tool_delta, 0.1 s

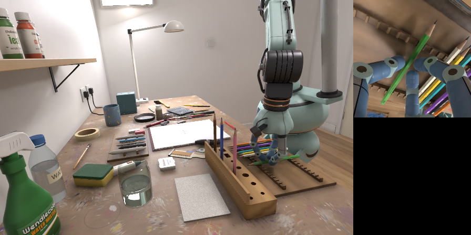R 238 294 499, -1 99 10, -19 -10 98, 12, tips 0 -19 147, 10 6 147, -10 6 147. Base. Camera 328, -2 30 95, 100 7 0

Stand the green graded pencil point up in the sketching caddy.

R500499506500500500500i500500500m500500500 B500500500
